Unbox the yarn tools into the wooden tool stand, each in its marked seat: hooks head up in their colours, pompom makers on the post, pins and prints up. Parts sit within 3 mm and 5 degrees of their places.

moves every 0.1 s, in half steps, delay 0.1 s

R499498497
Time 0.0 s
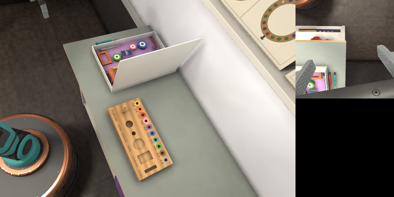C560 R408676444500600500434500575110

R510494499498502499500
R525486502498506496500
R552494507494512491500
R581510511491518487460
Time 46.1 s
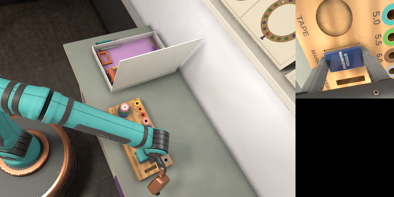C560 R539731299500600499589500546059

hold
hold
R497498501498500499510
R497498501498500499508
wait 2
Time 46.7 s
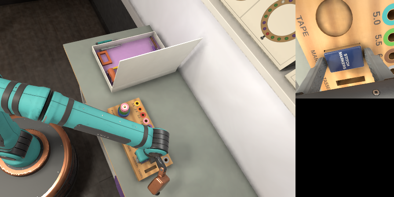C560 R539731299500600499589500546067

R497494501
R497476501
R493454503
R476434516498498496500
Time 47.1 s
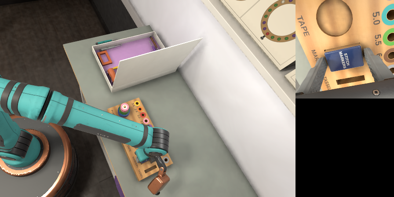C560 R539730299501600499589500546067

R451428533494494491500
R426436555490492489500
R407450574490492486500
R400464584490492486500
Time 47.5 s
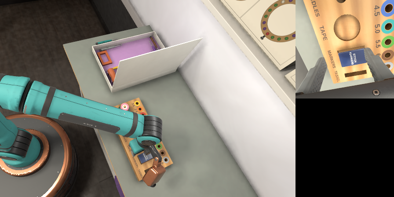C560 R531719305505600495587498549067

R398472592490492489500
R400476595490492489500
R402480599490492489500
R404480600490492489500
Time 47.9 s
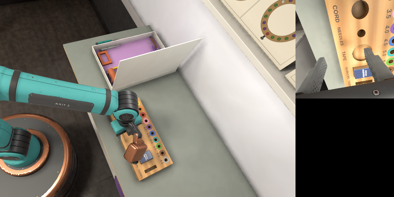C560 R514714321513599489585495553067

R406482604490492489500
R411482607490492489500
R417484613490492489493
R422484616489490491500
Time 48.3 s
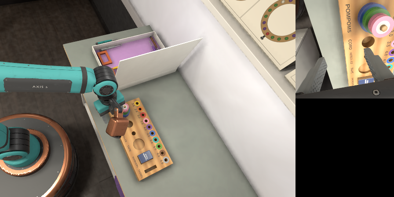C560 R499712338520596483582493557065

R427484620489490491500
R436486625489490491500
R444486628489490491500
R457488633488490490500
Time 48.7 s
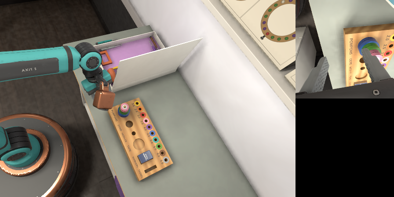C560 R486709358528593477578492562060

R467490635488490490500
R484494639488490490500
R500498639488490493500
R522502639488490493500
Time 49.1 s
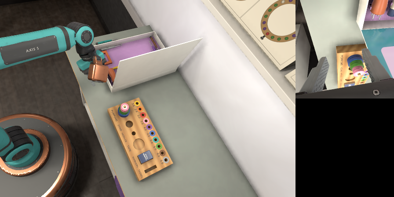C560 R481708381535589472574492567060

R544508634487490494500
R566514624487490494500
R584518611489490495500
R598524597492490495500
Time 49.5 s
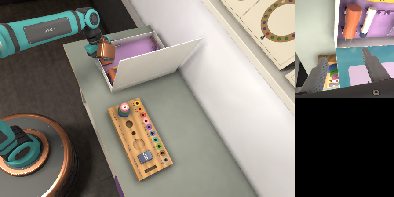C560 R489709403540585467570495572060

R608526584492492495500
R617530573493492496500
R623532563493494496500
R628534552495494497500
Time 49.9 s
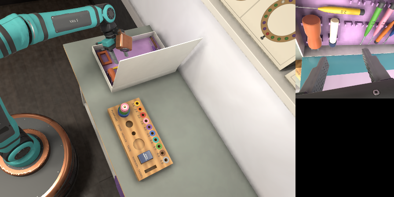C560 R507714418544583464566498575060

R631534544495496497500
R633534541497496498500
R633534536497496498500
R634534532498496499500
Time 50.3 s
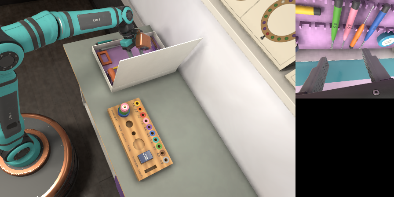C560 R529720426545581463564500577060

R631532528
R621528526
R607522522
R583514519
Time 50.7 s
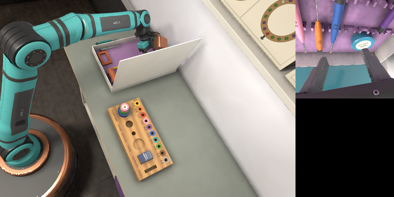C560 R550726432545581463563500578060

R563508513
R538502507
R517500503
hold
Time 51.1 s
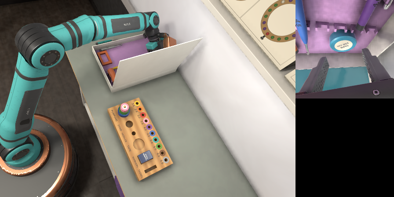C560 R560728434546581463563500578060

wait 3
R499498497
hold
hold
R500512496
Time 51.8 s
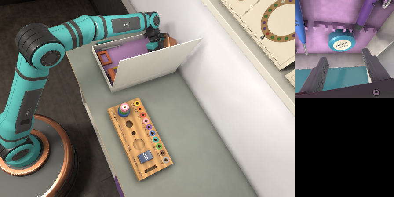C560 R561728434546581463563500578060

R500526496
R500536496
R499534497
R499524497
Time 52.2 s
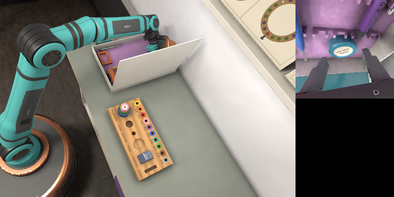C560 R561732434546581463563500578060

R498514499
R498506499502500501500
R498500499502500501460
R498496499500500500460
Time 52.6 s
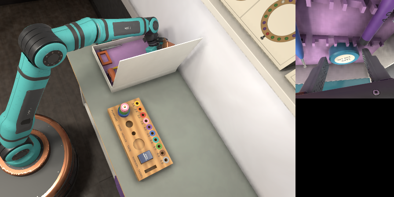C560 R561735434546581463563500578056

R498494499500500500460
R498494499500500500490
R498492499500500500490
R497478498500500500490
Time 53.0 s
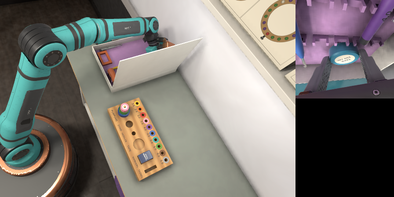C560 R561735434546581463563500578050

R489460498
R459446491498502499500
R423442483497504498500
R392446472497506498500
